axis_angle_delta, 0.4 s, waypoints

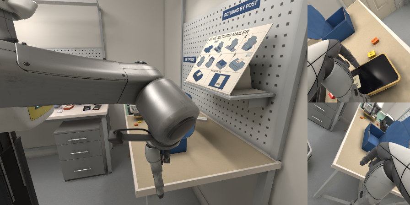R 525 -398 140, 0 0 -100, 17 99 0, 67, tips 9 -6 134, 16 107 135, 7 47 80, -11 43 72. L 603 328 40, 0 -1 -100, -8 100 -1, 45, tips 11 -7 134, 16 -88 135, 7 -47 69, -11 -45 61. Base. Camera 453 -728 425, 20 94 -28, 98 -21 -2

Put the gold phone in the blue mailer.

right position: -0.1 0.0 0.0; gripper: 6.7; thumb: 0.0 0.0 0.0; middle: 0.0 0.0 -0.1; ring: 0.0 0.0 -0.1
left position: 0.3 -3.5 7.3; rotation: 0.01 -0.01 1.00 9.1; gripper: 3.0; thumb: 0.1 -2.2 -0.2; index: 0.2 2.1 -0.3; middle: 0.0 -0.1 -0.1; ring: 0.0 -0.2 -0.1
base: 0.0 0.0 0.0
